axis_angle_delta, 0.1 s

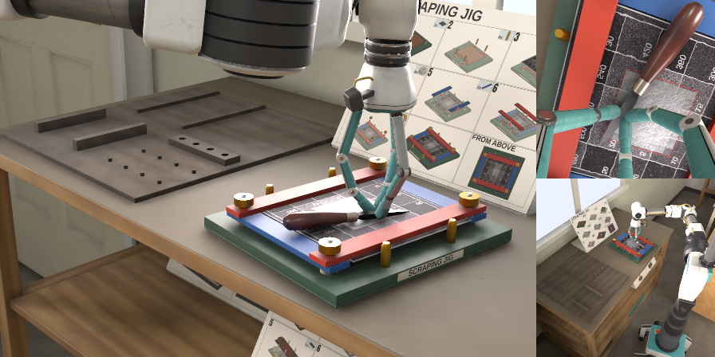R 465 -544 51, -2 2 -100, 56 83 0, 3, tips 0 -14 198, 3 3 199, -6 3 199. Base. Camera -530 -984 508, 80 49 -36, 52 -85 0

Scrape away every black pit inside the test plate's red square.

position: 2.1 5.4 -0.4; rotation: -0.02 0.01 1.00 27.5; gripper: 0.0; thumb: 0.0 0.5 -0.1; index: -0.9 -0.7 -0.4; middle: 0.8 -0.5 -0.3
base: 0.0 0.0 0.0
